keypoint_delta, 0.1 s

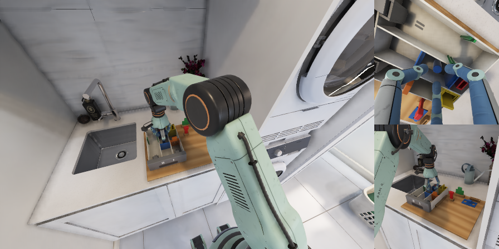R -137 524 464, -1 100 -1, -31 1 95, 37, tips 0 -27 146, 23 13 146, -22 13 146. Base. Head -18 43. Camera 609, 0 69 73, 100 0 0

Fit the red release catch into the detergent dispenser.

R507487504505500485495500515t500493500i507504500m493504500 E500500
